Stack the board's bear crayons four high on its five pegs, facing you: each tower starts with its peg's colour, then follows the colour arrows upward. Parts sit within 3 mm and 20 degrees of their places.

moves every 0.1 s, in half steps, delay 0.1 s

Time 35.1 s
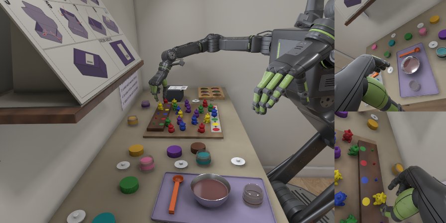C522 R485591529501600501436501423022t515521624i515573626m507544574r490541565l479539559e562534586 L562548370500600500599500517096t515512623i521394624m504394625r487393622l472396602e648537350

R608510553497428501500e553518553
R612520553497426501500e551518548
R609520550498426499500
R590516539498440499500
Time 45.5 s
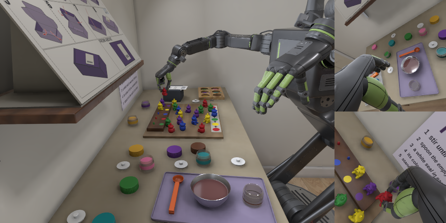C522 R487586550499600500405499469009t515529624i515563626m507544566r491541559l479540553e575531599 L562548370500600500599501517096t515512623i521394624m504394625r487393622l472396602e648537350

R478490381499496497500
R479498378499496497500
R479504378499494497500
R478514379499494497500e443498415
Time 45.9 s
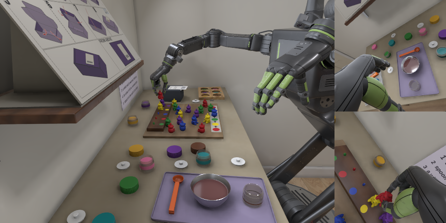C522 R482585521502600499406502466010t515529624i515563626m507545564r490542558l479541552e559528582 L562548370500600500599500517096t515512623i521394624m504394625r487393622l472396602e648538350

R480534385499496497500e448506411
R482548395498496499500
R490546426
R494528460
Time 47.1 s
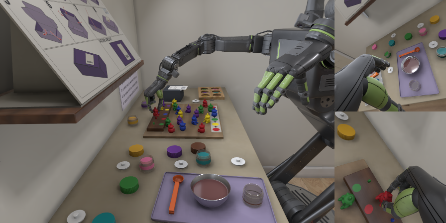C522 R477596497504600499407504463010t515529624i515563626m507545564r490542558l479541552e549532562 L562548370500600500599500517096t515512623i521394624m504394625r487393622l472396602e648537350

R503506504
R504506502
R503508504
R501508503
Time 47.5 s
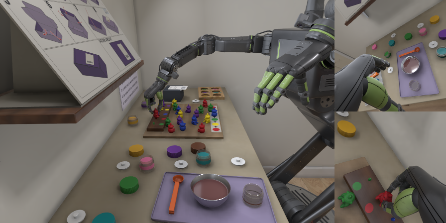C522 R478598498505600501407505463010t515529624i515563626m507545564r490542558l479541552e549533562 L562548370500600500599500517096t515512623i521394624m504394625r487393622l472396602e648537350

R501508503
R502506501
R502506501t500506499i501494499
R502504501t500502500i500498500
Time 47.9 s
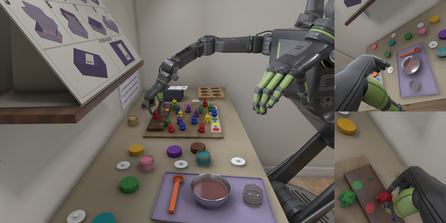C522 R477600498505600501407505463010t515529624i515563626m507545564r490542558l479541552e548534561 L562548370500600500599500517096t515512623i521394624m504394625r487393622l472396602e648537350

Rt500499500i500501500
R501498503t500497500i500503500
R501494503t500495500i500505500
Rt500491499i500510499m500501503r500500502l500498502
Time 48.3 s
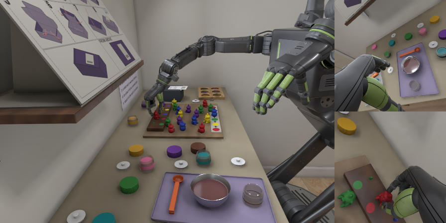C522 R477601498505600501407505463013t515527625i515565626m507545564r490542558l479541552e548535561 L562548370500600500599500517096t515512623i521394624m504394625r487393622l472396602e648537350

Rt500495499i500507499m500500504l500499504
Rt500498500m500500506r500499506
Rm500500506l500500503
R502496501m500499505r500499505
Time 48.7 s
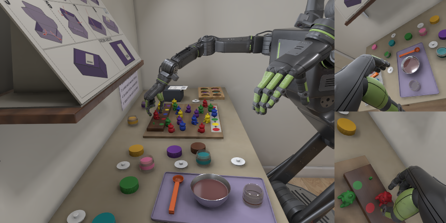C522 R477600498505600501407505463023t515521624i515573625m507545569r490541562l478540556e548534561 L562548370500600500599500517096t515512623i521394624m504394625r487393622l472396602e648537350

R502490501m500499504r500500502l500500502
R504480500500498500500r500500502
R516470491500492500500
R532464479499486502500e502476505
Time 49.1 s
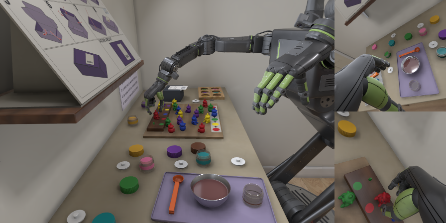C522 R478598498505600501408505462022t515521625i515573625m507544574r490540566l478540558e549533562 L562548370500600500599500517096t515512623i521394624m504394625r487393622l472396602e648537350

R556474460499476502500l501499501
R576488443498468504500
R586496433498462504500
R587498431498462504500
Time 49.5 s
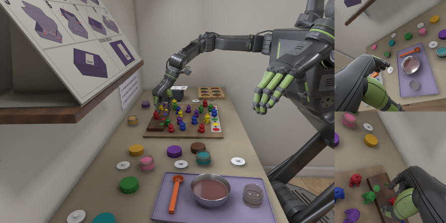C522 R493593486502600501419502442022t515521625i515573625m507544574r490540566l479539559e549530564 L562548370500600500599500517096t515512623i521394624m504394625r487393622l472396602e648537350

R582500435496464503500e498498492
R573500444496468503500
R549504463497478501500
R528508481498488499500
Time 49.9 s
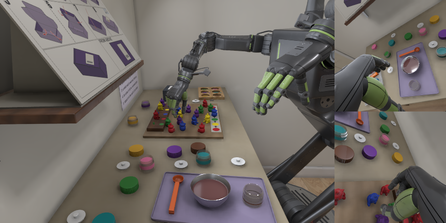C522 R507593474500600500433500426022t515521625i515573625m507544574r490540566l479539559e549530563 L562548370500600500599500517096t515512623i521394624m504394625r487393622l472396602e648538350

R512508495
R504502500500498500500
hold
hold
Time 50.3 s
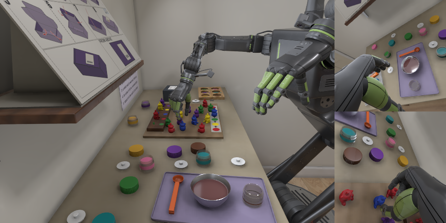C522 R509595472500600500436500423022t515521625i515573625m507544574r490540566l479539559e549531562 L562548370500600500599500517096t515512623i521394624m504394625r487393622l472396602e648538350

R499512502499500502500
R496528503t500506500i500496500
R498540504
R499538502499502502500i500496500
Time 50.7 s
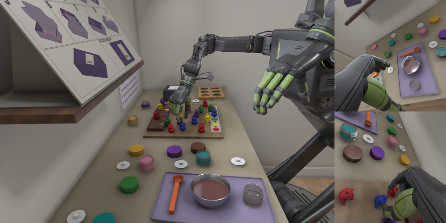C522 R508599473500600499436499423019t515524625i515571625m507544574r490540566l479539559e549533562 L562548370500600500599500517096t515512623i521394624m504394625r487393622l472396602e648538350

R502528501t500505500i500496500
R504518502t500505500i500496500
Ri500496500
Rt500504500i500496500
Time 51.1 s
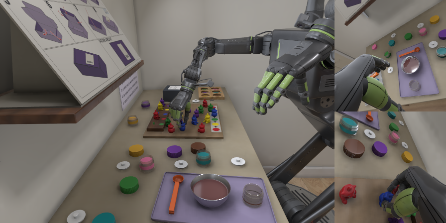C522 R508605473499600499435499424010t515530625i515566625m507544574r490540566l479539559e548537561 L562548370500600500599500517096t515512623i521394624m504394625r487393622l472396602e648538350

R501498503t500505500i500496500
Rt500503499i500498499
Rt501507497i501494498m500500497r500500497l500500498
hold
Rt501508498i501492498m500500497r500500497l501500497
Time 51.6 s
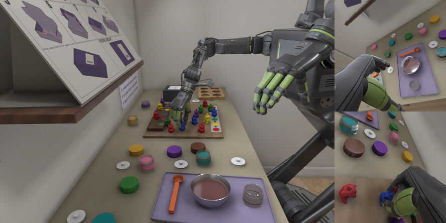C522 R508605473499600499435499424007t515532624i515565625m507544572r490540565l479539558e548537561 L562548370500600500599500517096t515512623i521394624m504394625r487393622l472396602e648538350

R497490505500506500500m500500497r500500497
R492478514500516500500m500500497r500500497l501501498e501482503
R481452531500536500500m500500497l500500498
R470430547500554500500m500500497r500500497l500500498
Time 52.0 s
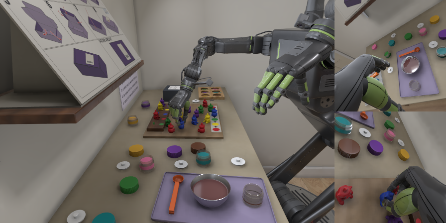C522 R507602474499600499429499430007t515533624i515565625m507544569r490540561l479540555e548535562 L562548370500600500599500517096t515512623i521394624m504394625r487393622l472396602e648538350

R463420557500566500500m500500497l500500498
R459424560501572498500
R458452561501574498500m500501498r500501498l500501499e501468494
R458482561500574500500e495484484
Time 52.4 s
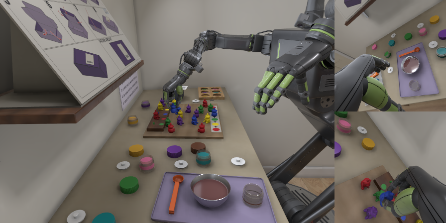C522 R498587486499600499404499472007t515533624i515565625m507544566r490540559l479540553e550528565 L562548370499600500599500517096t515512623i521394624m504394625r487393622l472396602e648538350

R458508561500576500500e492500477
R458522561500574500500r500502499l500501499e488510468
R458528561501574498500
R459526560500574500500
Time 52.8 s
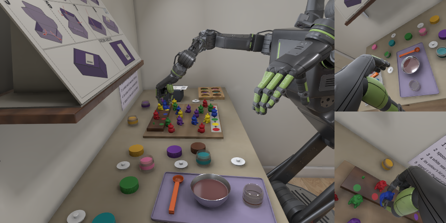C522 R488590501500600499406500533007t515533624i515565625m507545565r490542557l478541552e548528559 L562548370499600500599501517096t515512623i521394624m504394625r487393622l472396602e648537350

R463526557500570500500
R467522553502562501500
R477514538502544501500
R488508523502526501500
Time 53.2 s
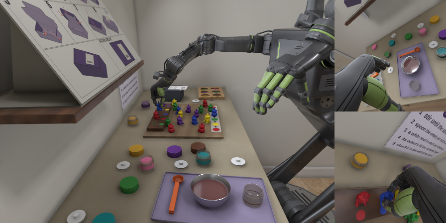C522 R481595510500600500428500569007t515533624i515565625m507545565r490543557l478541552e546532554 L562548370500600500599500517096t515512623i521394624m504394625r487393622l472396602e648537350

hold
hold
hold
R499500502
R500504500502502501500e500494491
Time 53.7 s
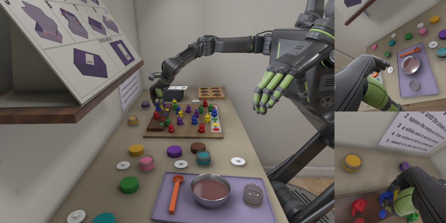C522 R480596512500600500433500574007t515533624i515565625m507545565r490543557l478541552e546533551 L562548370499600500599500517096t515512623i521394624m504394625r487393622l472396602e648537350

R502510501504502502500e498498487
R502508501
R503510504
R503508504
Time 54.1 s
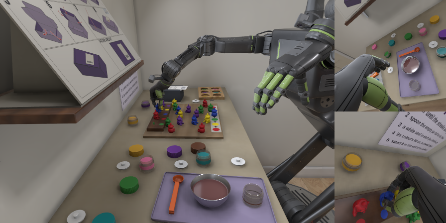C522 R480598512499600502433498575007t515533624i515565625m507545565r490543557l478541552e546533550 L562548370500600500599500517096t515512623i521394624m504394625r487393622l472396602e648537350

R504510502
R502508501
R502506501t500506499i501493499
R502504501t500503499i500497499
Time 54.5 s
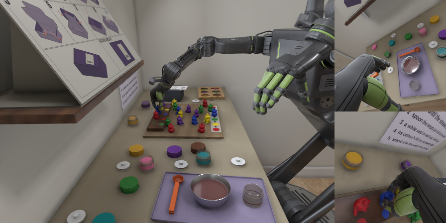C522 R480600512499600502433498575007t515533624i515565625m507545565r490543557l478541552e546534549 L562548370500600500599500517096t515512623i521394624m504394625r487393622l472396602e648537350

R502502501t500499500i500501500
R501498503t500497500i500503500
R501492503t500496500i500504500
Rt500490500i500508500m500499503r500499502l500499502
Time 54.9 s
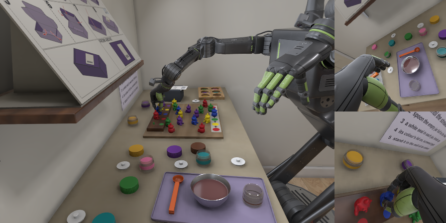C522 R480601512499600502433498575010t515531624i515566625m507545565r490543557l478541552e546535549 L562548370500600500599500517096t515512623i521394624m504394625r487393622l472396602e648537350

Ri500505500m500499506r500498504l501498503
Rt500494500i500502500m499499507r500497504l500499502
Rm499500506r500497504l501498503
Rr500499503l501498503
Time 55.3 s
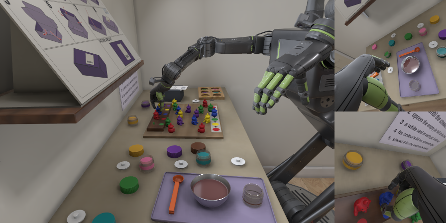C522 R480600512499600502433498575021t515522624i515573625m507544570r490541561l478540554e546535549 L562548370500600500599500517096t515512623i521394624m504394625r487393622l472396602e648537350

R502492501m500500502
R504482502m500500502r500500502l500500502
R516468504500502500500r500500502
R536458508
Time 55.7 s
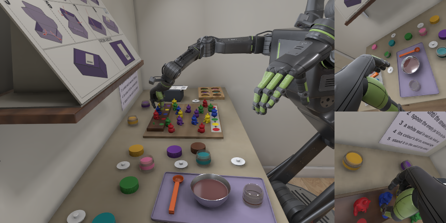C522 R480598512499600502433498575021t515521624i515572625m506543574r490539564l479538558e546533551 L562548370500600500599500517096t515512623i521394624m504394625r487393622l472396602e648537350

R566462513500504500500r500501501l500501501
R593478516498506499500r500501501e515480553
R610492518498508499500l500501501e519486558
R617498520499508497500e518492551 Le500500500
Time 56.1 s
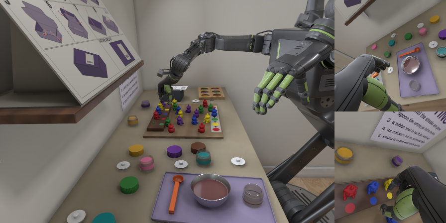C522 R493592514498600502436498576022t515521624i515572625m506543574r490540565l479539559e548529559 L562548370500600500599500517096t515512623i521394624m504394625r487393622l472396602e648537350

R617500520499508497500e517500545
R616498517498508499500e515482535 Le501498498
R613504518498508499500e514472521
R604508517499508497500e511468513 Le496508500
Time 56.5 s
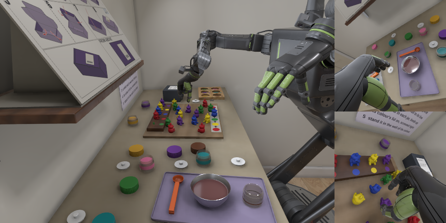C522 R517591518498600500440498580022t515521624i515572625m506543574r490540566l478539559e552527569 L562548370499600500599501517096t515512623i521394624m504394625r487393622l472396602e649536350

R578514515e506484510
R546518511 Le504494500
R521516507
R507506504501502498500
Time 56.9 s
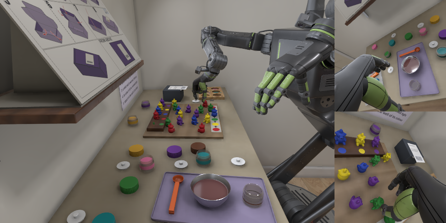C522 R534595520498600500442499582022t515521624i515572625m506543574r490540566l479539559e553524571 L562548370499600500599500517096t515512623i521394624m504394625r487393622l472396602e648537350

R502500501
hold
hold
R502510501498498499500
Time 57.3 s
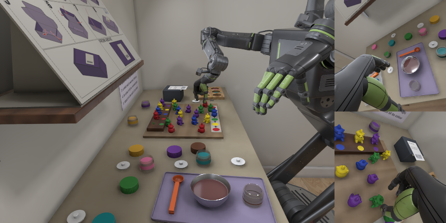C522 R534595520499600501443499582022t515521624i515572625m506543574r490540566l479539559e553524571 L562548370500600500599500517096t515512623i521394624m504394625r487393622l472396602e648537350

R500526500t501503500i500498500
R500536500500498500500t501505500i500496500
R500538500t500505500i500496500
R502532501t500505500i500496500
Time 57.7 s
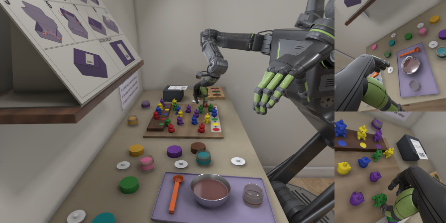C522 R534601520499600500442499581017t515525624i515570625m506543574r490540566l479539559e552528569 L562548370500600500599500517096t515512623i521394624m504394625r487393622l472396602e648537350

R501522503t500504500i500496500
R501510503t500504500i500496500
Rt500504500i500496500
Rt500504500i500495500
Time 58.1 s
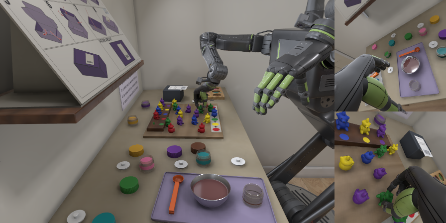C522 R534605520499600500442499581011t515529624i516566625m506543574r490540566l479539559e551530569 L562548370500600500599500517096t515512623i521394624m504394625r487393622l472396602e648537350

Rt500501500i500499500
Rt500504499i500495499m500500499r500500499
Rt500507498i501493498m500500497r500500497l501500497
hold
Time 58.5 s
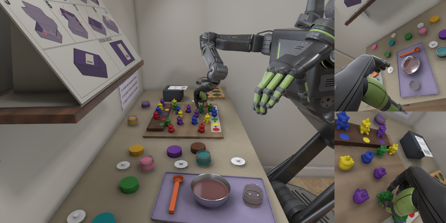C522 R534605520499600500442499581009t515531625i515565626m506544574r490540565l479539559e551530569 L562548370500600500599500517096t515512623i521394624m504394625r487393622l472396602e648537350

R501494503t500508498i501492498m500500497r500500497
R501486503498498499500m500500497r500500497l500500498
R491466495498490499500m500500497l500500498e504474505
R476444485499480502500m500500497r500500497l500500498e505458503
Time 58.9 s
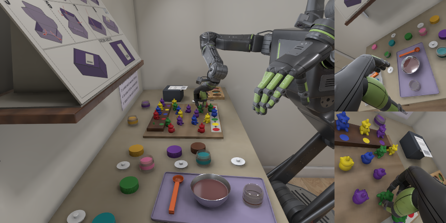C522 R534604520499600500441500581008t515531624i516564625m506544571r491540562l479539556e552530570 L562548370500600500599500517096t515512623i521394624m504394625r487393622l472396602e648537350

R454438471499462502500m500500497l500501498
R435446461500444500500
R421464453500434500500m500500497r499501498l500501498
R417482451499430502500e503488499
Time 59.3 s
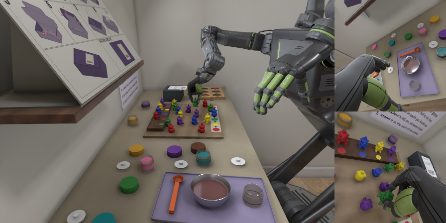C522 R525593514499600500422500563008t515531624i515564625m506544567r491540559l479540554e553522570 L562548370499600500599501517096t515512623i521394624m504394625r487393622l472396602e648537350

R417494448499430502500e499496497
R417498448499430502500t501508498m500501499r500502499e497504496
R418500449497428501500e495510493
R418498449497428501500e491512486
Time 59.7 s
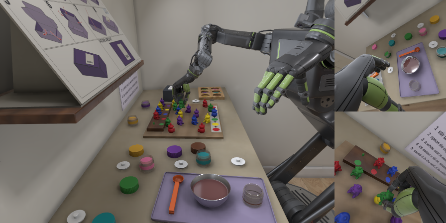C522 R504591501500600500400500510008t515531624i515564625m506544565r490542557l478541552e552521569 L562548370500600500599500517096t515512623i521394624m504394625r487393622l472396602e648537350

R419498448497430501500e486516475
R420500450497432501500e481522463
R424506452496436503500e482528458
R431516456495442504500
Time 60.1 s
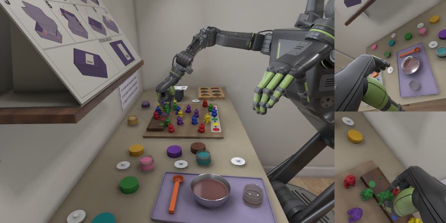C522 R489591491501600500406501465008t515531624i515564625m506545564r490542557l478541552e550524564 L562548370500600500599500517096t515512623i521394624m504394625r487393622l472396602e648537350

R444524465496454503500
R464526478499470502500
R483518489499484502500
R497508496
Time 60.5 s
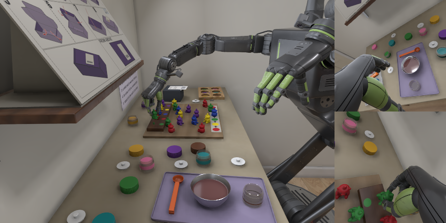C522 R477595483501600499423500436008t515531624i515564625m506545564r490542557l478541552e546533554 L562548370500600500599500517096t515512623i521394624m504394625r487393622l472396602e648536350

hold
hold
hold
R501500503
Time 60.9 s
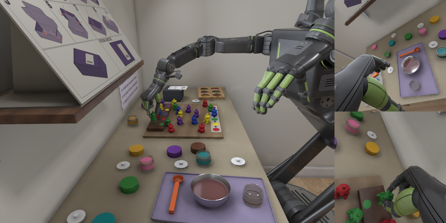C522 R476596483500600499425499434008t515531624i515564625m506545564r490542557l478541552e546534553 L562548370499600500599501517096t515512623i521394624m504394625r487393622l472396602e649536350

hold
R501502503
R501506503501500498500
R501508503504500497500
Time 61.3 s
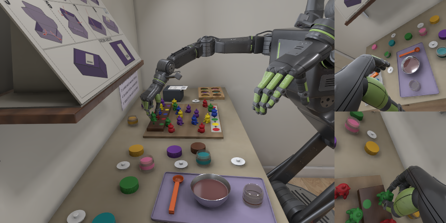C522 R476597483500600499425500434008t515531624i515564625m506545564r490542557l478541552e546534553 L562548370500600500599500517096t515512623i521394624m504394625r487393622l472396602e648536350

R501508503
R502508501
R502508501
R502508501
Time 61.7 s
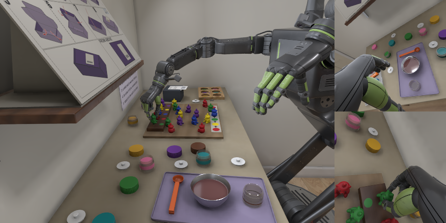C522 R476599483501600501425502434008t515531624i515564625m506545564r490542557l478541552e546536551 L562548370500600500599500517096t515512623i521394624m504394625r487393622l472396602e648536350

R501508503
R503506504t500505499i500495499
Rt500501500i500499500
Rt500498500i500501500
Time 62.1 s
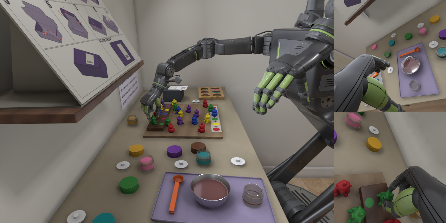C522 R476601483501600501425501434008t515531625i515564626m506545564r490542557l478541552e546537551 L562548370500600500599500517096t515512623i521394624m504394625r487393622l472396602e648536350

R501496503t500496500i500503500
R501494503t500493500i500507500m500500501r500500501l500500501
R502494501t500491500i500509500m500500502r500499504l500499504
Rt500494500i500505500m500497505l500499503
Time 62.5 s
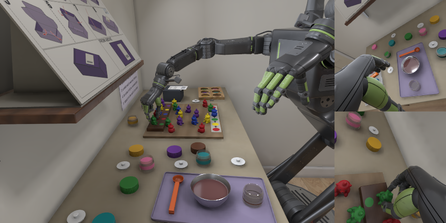C522 R476601483501600501425501434016t515526625i515569626m506545565r490542558l478541553e546537551 L562548370500600500599500517096t515512623i521394624m504394625r487393622l472396602e648536350

Rm500499508r500500504
Rr500501503l500500502
R502494501m500501505r500500502
R502488501r500500502
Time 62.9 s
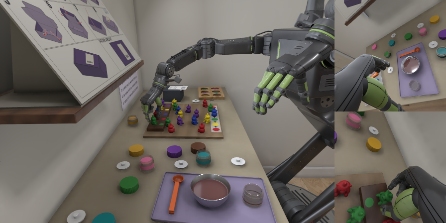C522 R476601483501600501425501434022t515521625i515573626m506543572r490542563l478540556e546536551 L562548370500600500599500517096t515512623i521394624m504394625r487393622l472396602e648536350

R502476501l500500502
R505458503500502500500r500500502
R516448504500504500500r500499501e504462514
R542458507500512500500r500499501l501500501
